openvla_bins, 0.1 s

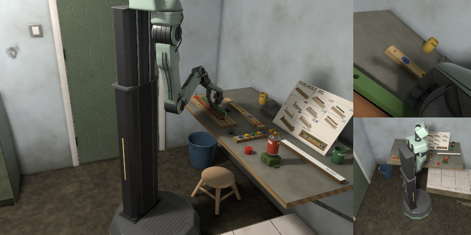R 247 -95 2065, 1 92 40, 94 -15 31, 18, tips 19 37 149, 31 73 150, 8 74 150, -14 51 68. Base. Camera 854, 2 -90 -43

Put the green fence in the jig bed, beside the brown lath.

128 129 128 129 128 129 7 128 128 128 128 128 128 128 128 128 128 128 128 128 128 128
